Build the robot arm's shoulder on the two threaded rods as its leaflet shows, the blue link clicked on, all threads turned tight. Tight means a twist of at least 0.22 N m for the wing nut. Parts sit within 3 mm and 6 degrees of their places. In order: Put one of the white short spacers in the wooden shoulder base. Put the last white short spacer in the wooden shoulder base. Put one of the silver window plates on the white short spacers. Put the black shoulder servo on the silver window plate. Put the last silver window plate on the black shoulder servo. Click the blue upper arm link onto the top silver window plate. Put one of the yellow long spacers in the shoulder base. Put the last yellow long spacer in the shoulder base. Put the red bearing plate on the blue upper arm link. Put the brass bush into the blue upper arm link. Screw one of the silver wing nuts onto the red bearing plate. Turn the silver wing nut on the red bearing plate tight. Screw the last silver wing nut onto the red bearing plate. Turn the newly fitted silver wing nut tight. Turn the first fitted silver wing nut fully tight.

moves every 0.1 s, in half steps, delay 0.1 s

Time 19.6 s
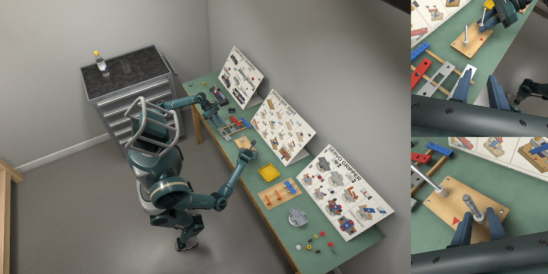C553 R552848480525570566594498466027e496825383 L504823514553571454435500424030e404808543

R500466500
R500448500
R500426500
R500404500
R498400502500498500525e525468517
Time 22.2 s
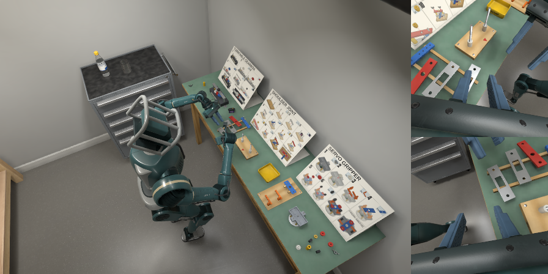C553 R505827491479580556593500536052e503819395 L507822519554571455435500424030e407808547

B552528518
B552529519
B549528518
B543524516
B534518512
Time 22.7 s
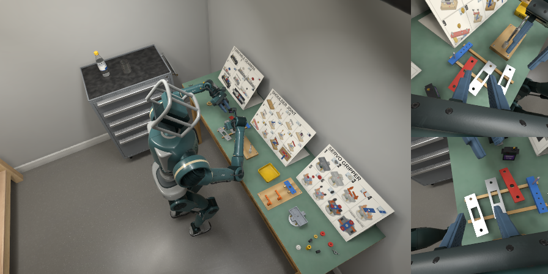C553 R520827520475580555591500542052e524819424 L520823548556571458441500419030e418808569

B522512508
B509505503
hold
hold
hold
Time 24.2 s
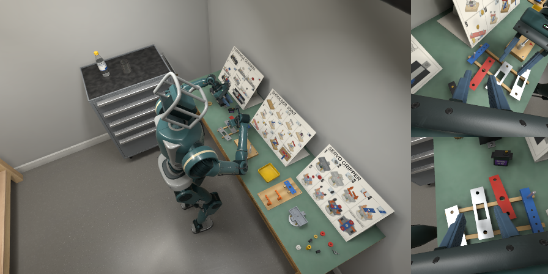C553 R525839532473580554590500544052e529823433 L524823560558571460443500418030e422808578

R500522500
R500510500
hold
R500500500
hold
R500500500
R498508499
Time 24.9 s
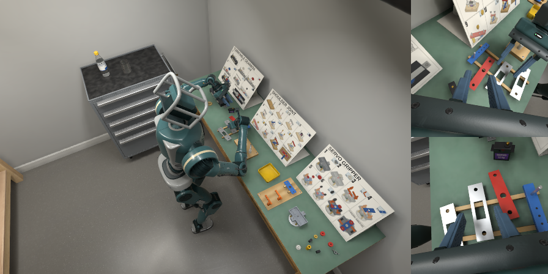C553 R525844532473580554590500544052e528825432 L524823560558571460443500418030e422808578

R497518501501500498500
R498530499
R500536500
R500530500e488512498
R500518500
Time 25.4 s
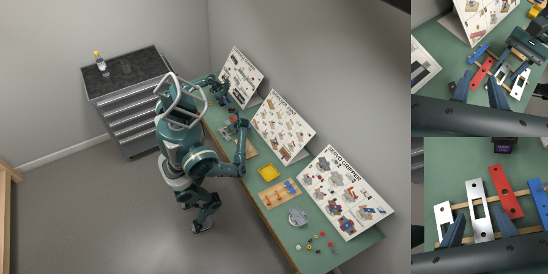C553 R525850532474580554590500544052e527826430 L524823560558571460443500418030e422808578

hold
hold
R500500500500500500460
R500500500500500500460
R500500500500500500460
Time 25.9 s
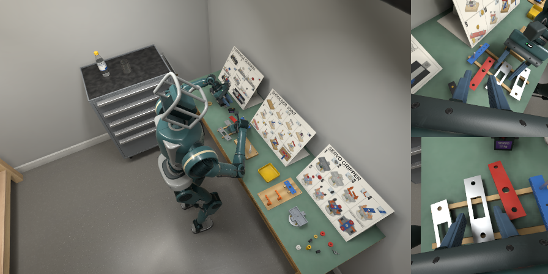C553 R525852532474580554590499544046e525828430 L524823560558571460443500418030e422808578

R500500500500500500460
R500500500500500500490
R500500500500500500490
R500500500500500500490
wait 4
R500488500
R499476497
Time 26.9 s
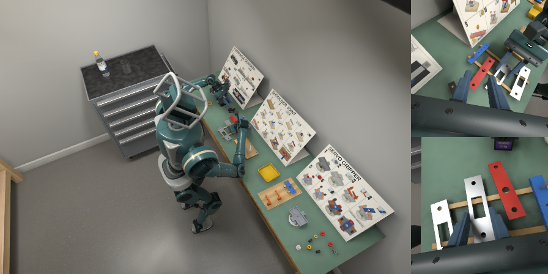C553 R525851532474580554590500544035e525828430 L524823560558571460443500418030e422808578

R497458491
R494446479
R488436452
R480432424e513504454
R479438401e509508438
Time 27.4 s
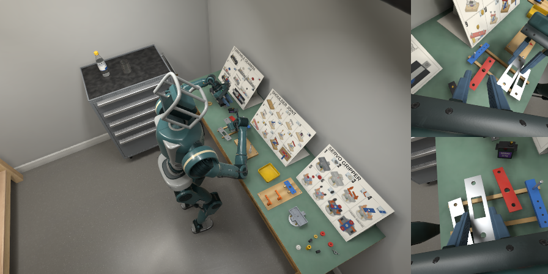C553 R523838524474580555590499544035e529826427 L524823560558571460443500418030e422808578

R484448390497500501500e508508427
R504460386
R527466389
R550474402
R565480420500500500500
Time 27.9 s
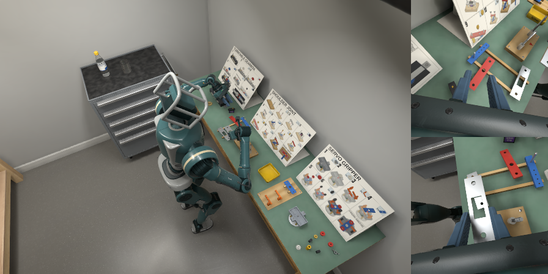C553 R524826495474580554590500543035e532827407 L524823560558571460443500418030e422808578

R565486439e507484450
R556492457
R538496474
R524498484500502500500
R513498493
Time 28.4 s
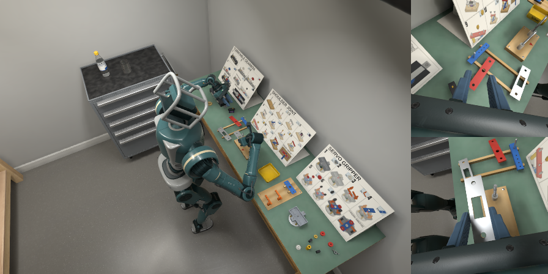C553 R538823483474580554590500543035e534823394 L524823560558571460443500418030e422808578

hold
R500500500
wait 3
R508500502
R515502507
R526502512
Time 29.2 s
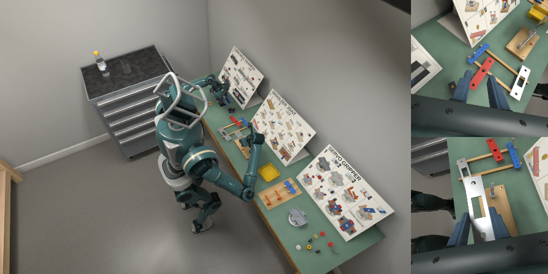C553 R540823482475580554591500542035e534822393 L524823560558571460443500418030e422808578

R535504515503500499500
R534508513503500497500
R526512510
R515512507
R505510504
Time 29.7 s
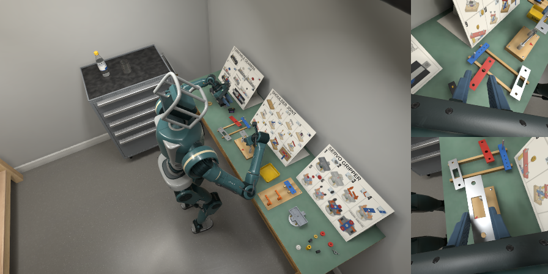C553 R547825485475580555590499543035e536821396 L524823560558571460443500418030e422808578

R500508500
R498506499
R500506500
R500504500
R500502500
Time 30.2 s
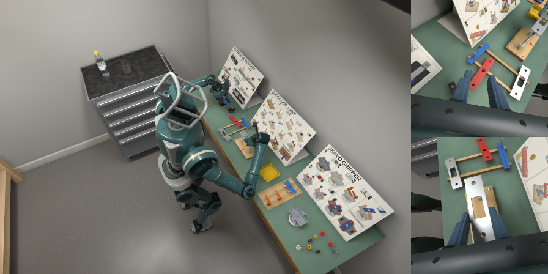C553 R548827486476580555591498542035e535821396 L524823560558571460443500418030e422808578

hold
hold
R500508500
R500518500
R500534500500502500500
R500546500
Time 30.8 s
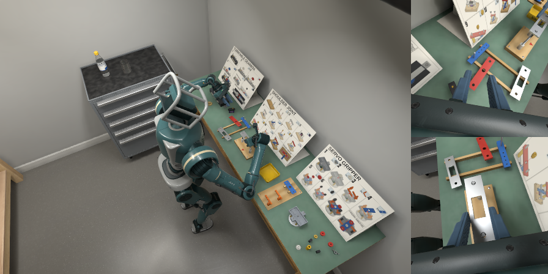C553 R548829486475580555590498543035e535822395 L524823560558571460443500418030e422808578

R500550500
R501548498e479518493
R501540498
R500528500
R500516500
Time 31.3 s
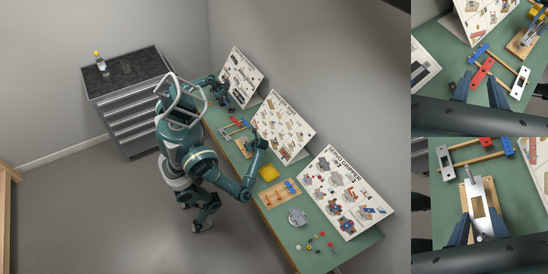C553 R548841486476580555591499542035e530826393 L524823560558571460443500418030e422808578

R500510500
hold
R500502500
hold
hold
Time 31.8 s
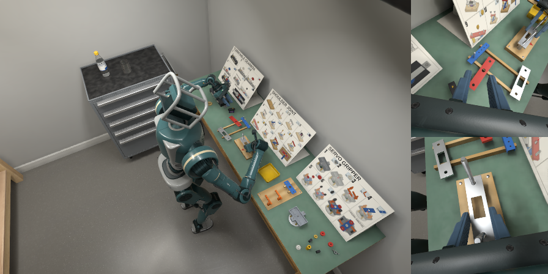C553 R548844486476580555591498542035e529827393 L524823560558571460443500418030e422808578

R500500500500500500510 L503502505500492500506
R500498500 L504506514500480500500
R500490500 L507514525500464500500
R500478500 L509522537498448499500
R500464500 L511538543499436497500
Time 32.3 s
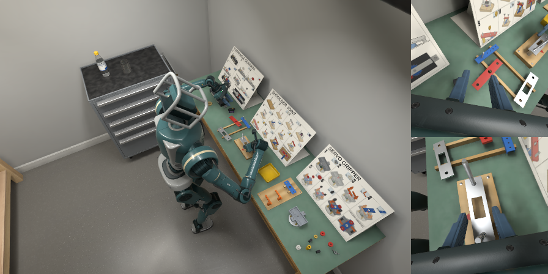C553 R548843486476580555591498542045e529827393 L525824563563571469455500411036e419808578

R503452499 L509550545499436497500e482530478
R511436487502506501500 L508560536499448497500
R522426471504512501500 L505562525500464500500
R540432446505522504500e508480463 L502550513500482500500
R557446426507530504500e495486444 L501530504500494500500
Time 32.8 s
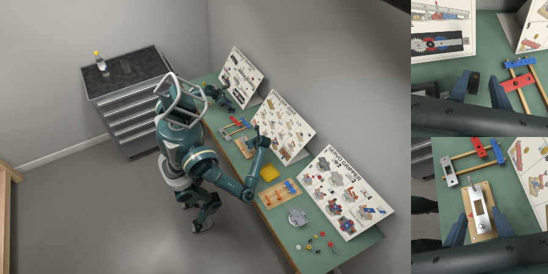C553 R551827482479579558593498536045e534822392 L527839573571571503504499400036e415815572

R566464412510534503500e480488429 L500514500
R568478410510536503500
R564490415508534502500 L500500500
R560498422508530502500
R550504436506526500500
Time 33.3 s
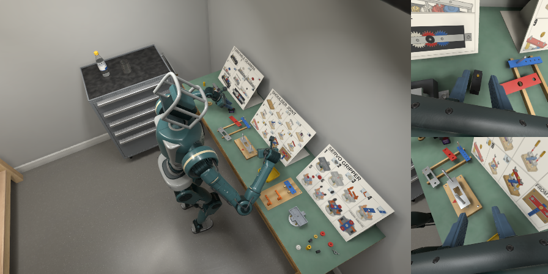C553 R569820459497573568600500505045e529819374 L527842573571571503505499400036e415817571

R538510451504520499500
R524512470502512501500
R514512483502506501500e487508496
R504508495
R500504500
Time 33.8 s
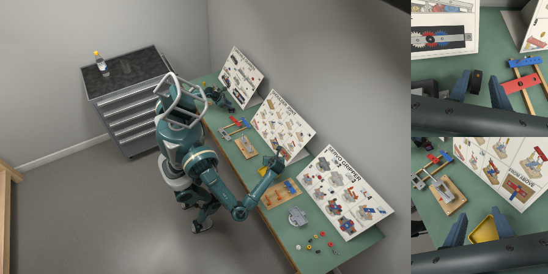C553 R576822449506570571600500492045e523818367 L527842573571571503505500400036e415817571

hold
R500500500
L500502500
L500508500
L499518502502500501500
L499528502
L500532500
